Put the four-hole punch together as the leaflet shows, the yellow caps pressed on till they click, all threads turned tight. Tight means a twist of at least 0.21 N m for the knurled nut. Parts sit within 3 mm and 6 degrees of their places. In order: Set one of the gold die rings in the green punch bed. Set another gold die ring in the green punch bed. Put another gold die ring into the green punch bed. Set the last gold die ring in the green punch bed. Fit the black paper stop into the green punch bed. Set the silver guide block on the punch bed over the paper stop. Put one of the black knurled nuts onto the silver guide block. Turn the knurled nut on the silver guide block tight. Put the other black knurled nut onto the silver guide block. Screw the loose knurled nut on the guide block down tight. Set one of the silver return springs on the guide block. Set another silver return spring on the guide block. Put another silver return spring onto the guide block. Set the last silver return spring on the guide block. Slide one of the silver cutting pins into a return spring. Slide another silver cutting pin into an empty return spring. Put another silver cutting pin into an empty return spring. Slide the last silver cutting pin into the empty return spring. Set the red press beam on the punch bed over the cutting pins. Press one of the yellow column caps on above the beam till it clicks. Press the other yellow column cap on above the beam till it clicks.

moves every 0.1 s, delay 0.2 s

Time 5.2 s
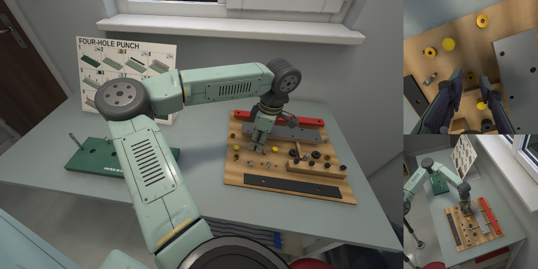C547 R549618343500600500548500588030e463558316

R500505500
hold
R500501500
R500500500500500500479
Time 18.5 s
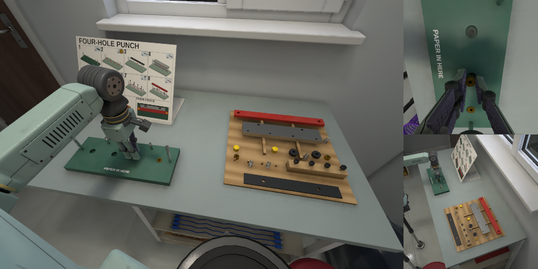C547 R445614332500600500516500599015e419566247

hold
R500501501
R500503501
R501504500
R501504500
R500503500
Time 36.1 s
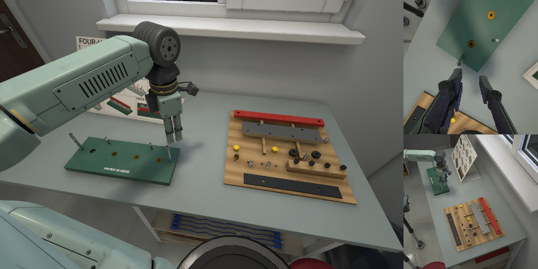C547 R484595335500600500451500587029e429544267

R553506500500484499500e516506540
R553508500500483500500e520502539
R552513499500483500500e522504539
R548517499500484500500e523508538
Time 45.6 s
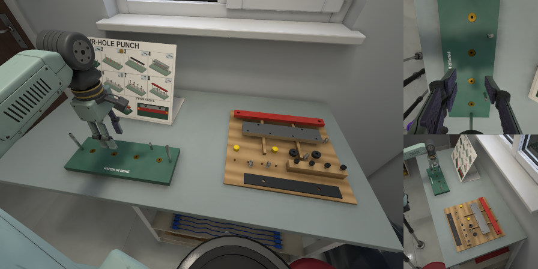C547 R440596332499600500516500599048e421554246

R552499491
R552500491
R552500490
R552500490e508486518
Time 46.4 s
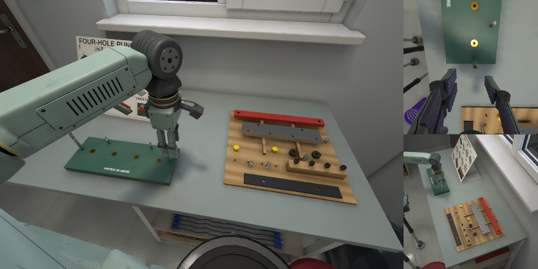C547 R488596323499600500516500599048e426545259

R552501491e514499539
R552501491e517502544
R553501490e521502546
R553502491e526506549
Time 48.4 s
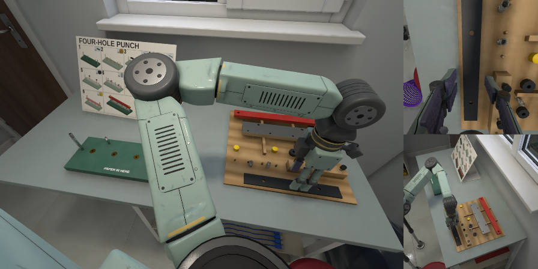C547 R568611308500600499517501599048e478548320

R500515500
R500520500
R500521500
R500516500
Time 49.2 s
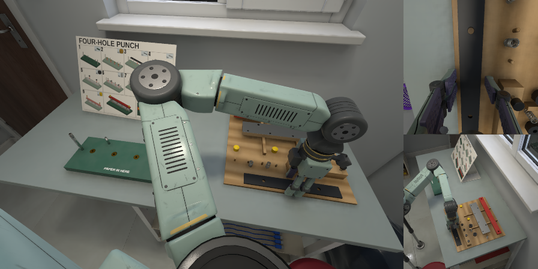C547 R568621308500600499517501599048e479552322

R500500500500500500476
hold
hold
hold
hold
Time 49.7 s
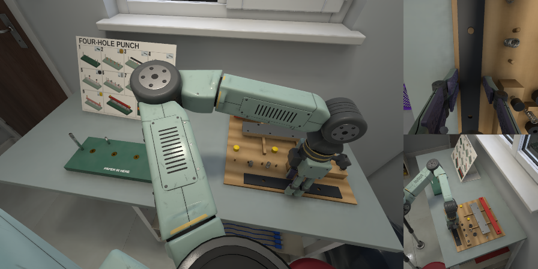C547 R568621308500600499517501599036e479552322

hold
hold
hold
R500500500
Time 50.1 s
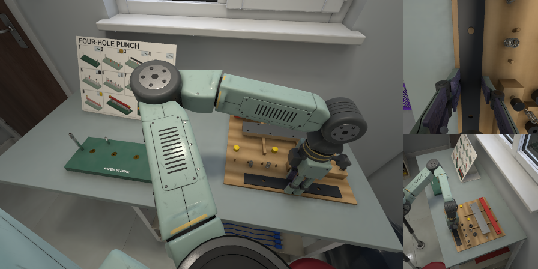C547 R568621308500600499517501599035e479552322

hold
hold
R500491500
R498479501
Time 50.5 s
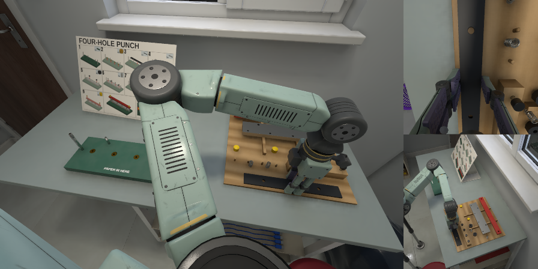C547 R568621308500600499517501599035e479552322

R491468503
R483461505
R472462507
R463468510
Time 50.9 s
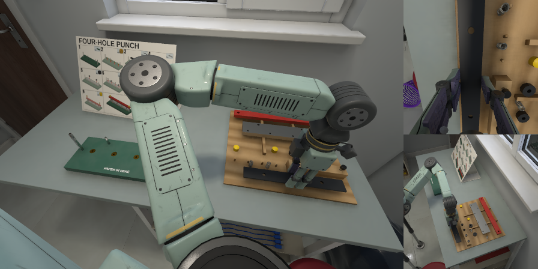C547 R564608309500600499517501599035e474547318

R457475512
R454481512
R451486513
R450489514
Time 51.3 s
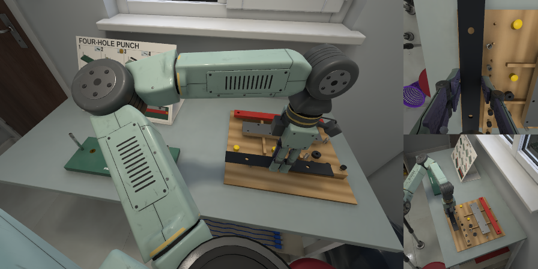C547 R547596314501600499517501599035e457547308

R450492514
R449495514e465501462
R450497513e469498460
R448497513e473498459
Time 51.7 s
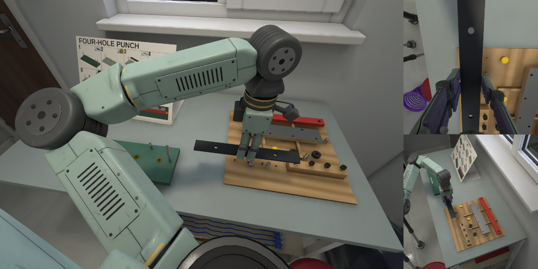C547 R525592320501600499517501599035e441552294

R450499514e477498460
R451500514e480501464
R449500514501499501500e484497463
R450500513e487498467
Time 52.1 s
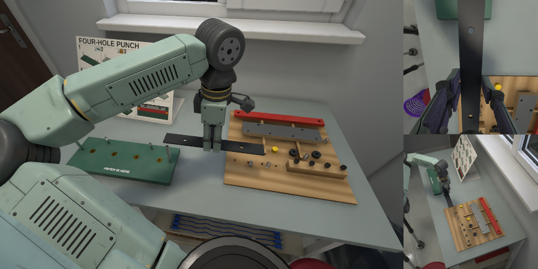C547 R502592326501600499517501599035e430552277

R451501513e489503473
R450502514e493496473
R450503514e495496477
R449503514e494505483
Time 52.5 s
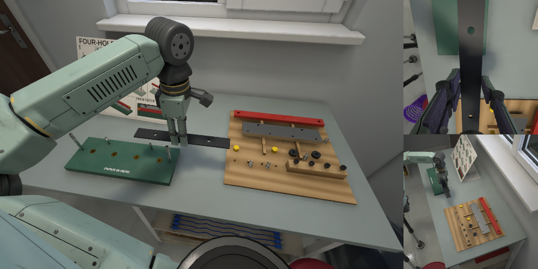C547 R478592333500600499516501599035e425551264

R449505514e494510488
R450507514e496507491
R452509514e499496490
R452512514e499498492
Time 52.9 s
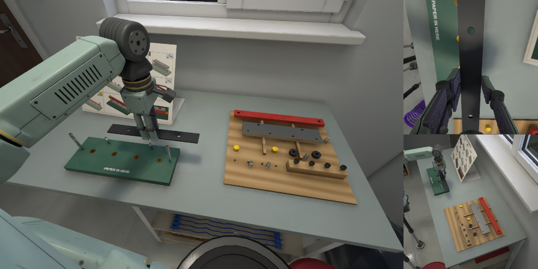C547 R458594338500600499516501599035e423554258

R457518512e497508496
R464524510e496513499
R479522507
R492519503
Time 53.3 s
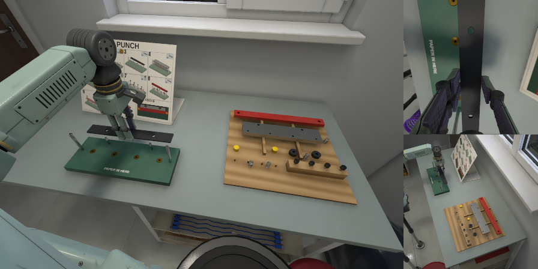C547 R440602343500600499516501599035e422556256

R499511501
hold
R501500500
hold
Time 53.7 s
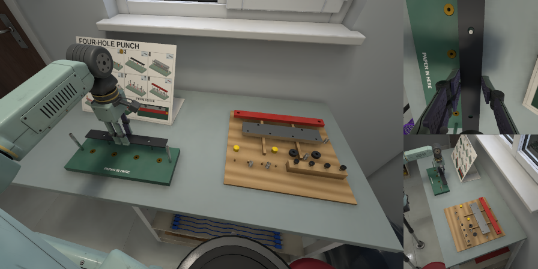C547 R437607344500600500516500599035e421558256

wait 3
R500502500
R500504500500500499500
R500505500
R500505500
R501505500
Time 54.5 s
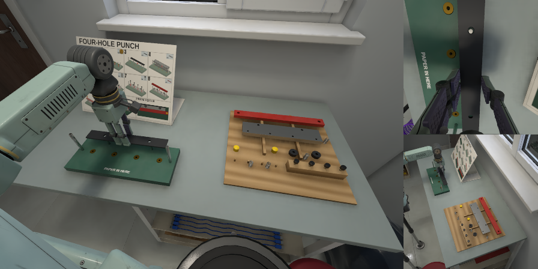C547 R437608344501600500516500599035e421560256

R500506500
R500506500
R500505500
R500505500
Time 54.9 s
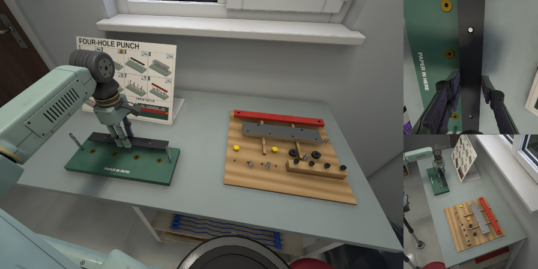C547 R437611344501600499516500599035e421561256

R500505500
R500505500
R500505500
R500505500
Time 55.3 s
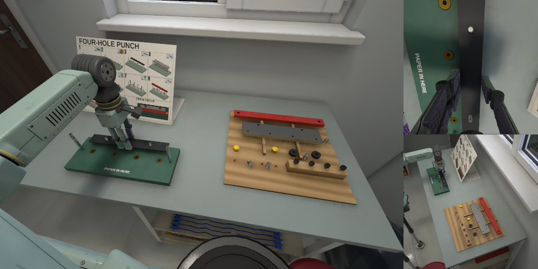C547 R437613344501600500516500599035e420562256

R500505500
R500505500
R500505500
R500505500
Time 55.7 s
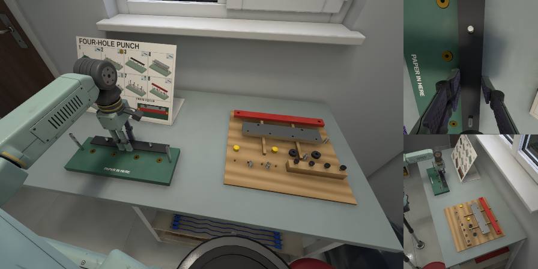C547 R437616344501600500516500599035e420563256

R500504500
R500502500
hold
hold
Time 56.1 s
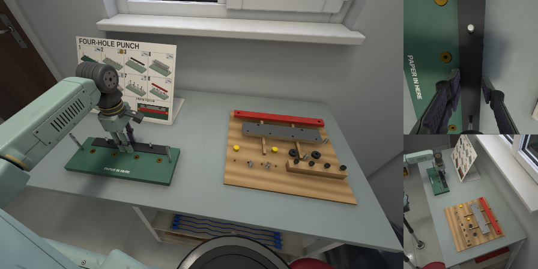C547 R437617344500600500516500599035e420564256

R500501500500500500510
hold
hold
hold
hold
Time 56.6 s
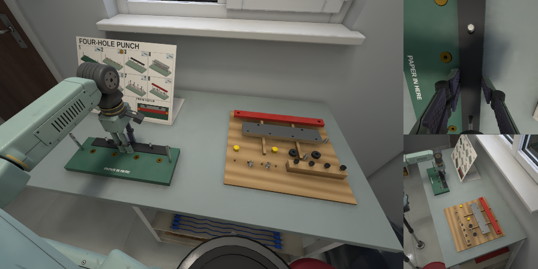C547 R437618344500600500516500599043e420564256

hold
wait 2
R501490500
R504479500500500500525
R516472502
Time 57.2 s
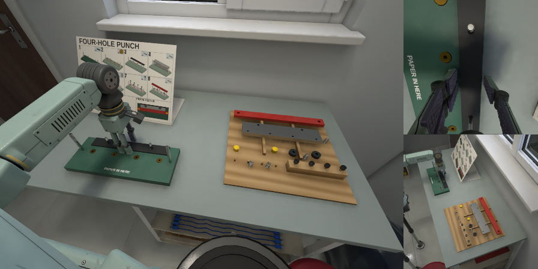C547 R438615344500600500516500599045e420563256

R531472504
R543476505
R548483505
R551488506
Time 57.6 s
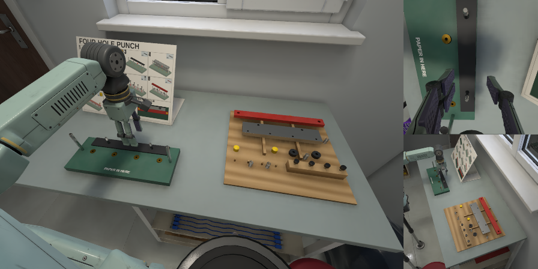C547 R450604345500600500516500599064e423556260

R552492506
R552494506
R554496506
R554497507
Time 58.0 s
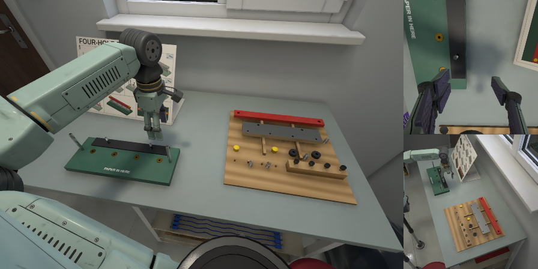C547 R475600348499600499516501599070e427551271

R555498507
R553499506501500499500
R554499506
R553499506
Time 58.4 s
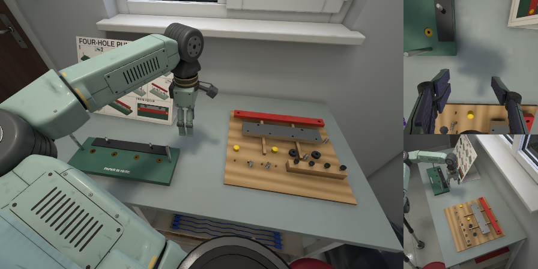C547 R496599350500600500516500599070e435548284

R553500507e527501535
R554500507e529508537
R553501506e531505534
R554501506
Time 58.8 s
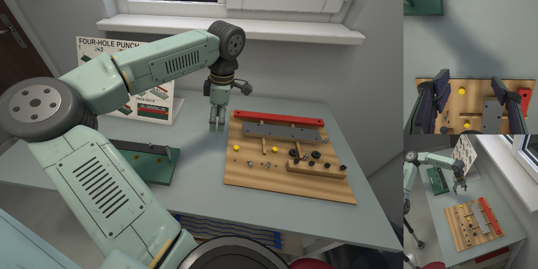C547 R523599354500600500516500599070e447547300

R553501506
R553502506
R554503507
R553504507
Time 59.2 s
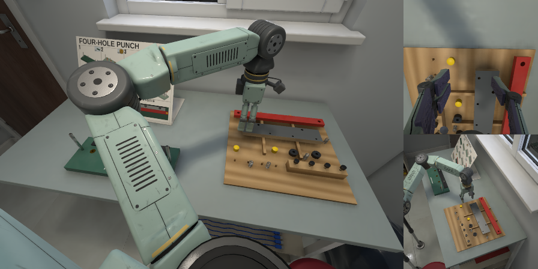C547 R543599356500600500516500599070e464547313

R552504506501501500500
R550507506
R543510505
R527512504
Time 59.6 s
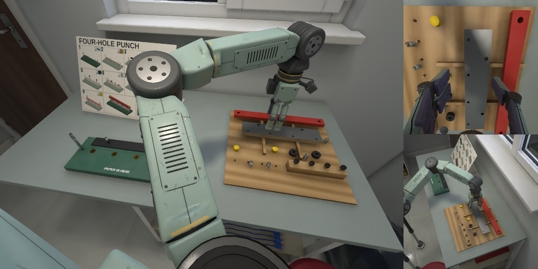C547 R566602358499600500517500599070e484547322

R512513502
R504509501
R501504501500500499500
hold
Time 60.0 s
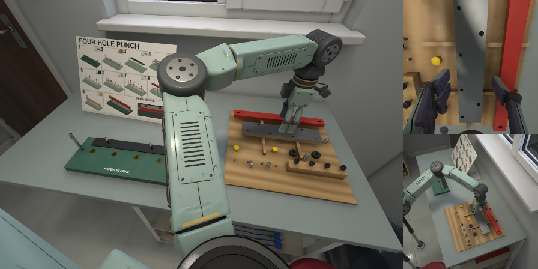C547 R574607359500600500517500599070e491550324

R499499500
hold
hold
R500508500
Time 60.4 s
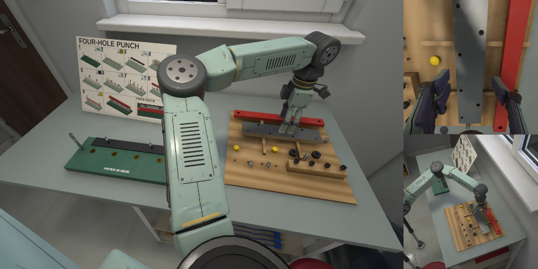C547 R574607359500600500517500599070e491550324

R500516499
R500522499
R500522500
R500516500
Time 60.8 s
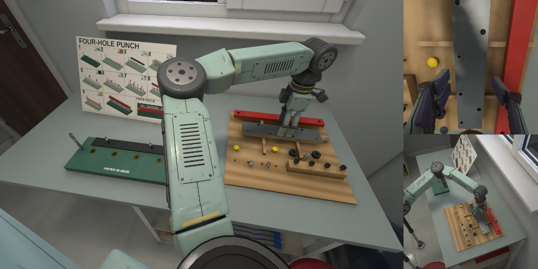C547 R574613359500600500517500599070e490553325

R500509500
hold
hold
R500500500500500500476
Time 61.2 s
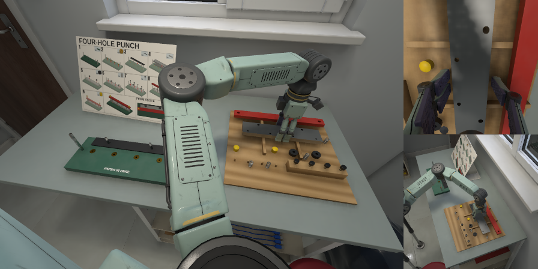C547 R574617359500600500517500599070e490555326

hold
hold
hold
hold
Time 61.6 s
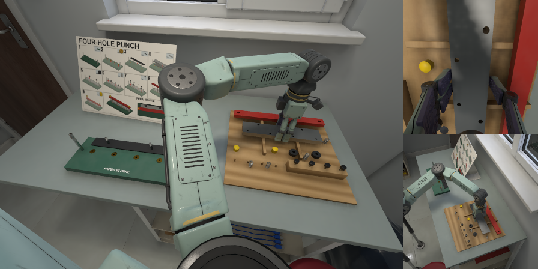C547 R574617359500600500517500599058e490555326

hold
hold
hold
hold
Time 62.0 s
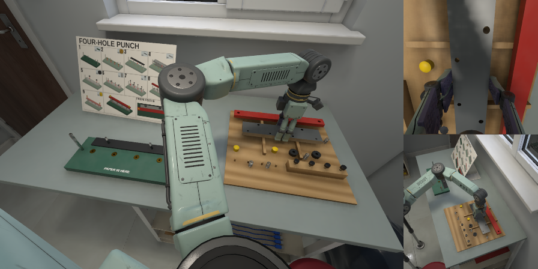C547 R574617359500600500517500599057e490555326

hold
R500490500
R498478500
R490463498
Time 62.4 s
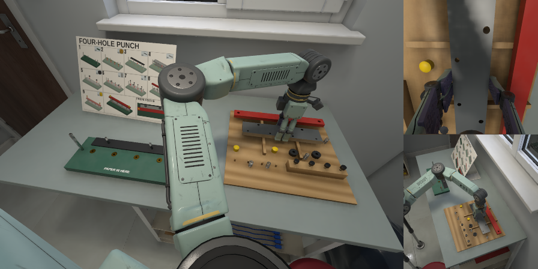C547 R574615359500600500517500599057e490554325

R480454496
R468456495
R459464494
R452473493
